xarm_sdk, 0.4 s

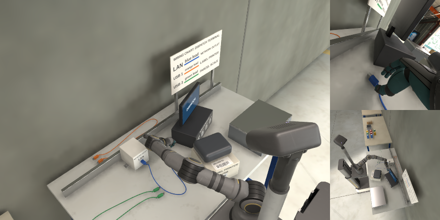R 614 -69 39, 27 -15 -95, -20 -98 10, 30, tips 13 18 104, 17 59 106, 4 61 105. Base. Camera -195 674 1219, 57 -52 -64, -70 -71 -4
arm.set_servo_cartesian([613.7, -68.6, 39.1, 173.9, -17.0, -9.6])
arm.set_gripper_position(314)
arm.move_thumb(12.8, 17.7, 104.2)
arm.move_index(17.5, 59.4, 105.6)
arm.move_middle(3.6, 60.8, 105.1)
base.move(0.0, 0.0, 0.0)

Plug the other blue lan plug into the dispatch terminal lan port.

arm.set_servo_cartesian([627.3, -75.7, 14.6, 174.0, -17.4, -9.2])
arm.set_gripper_position(171)
arm.move_thumb(12.8, 23.1, 104.2)
arm.move_index(17.5, 49.9, 105.6)
arm.move_middle(3.6, 52.7, 105.1)
base.move(0.1, 0.0, 0.0)
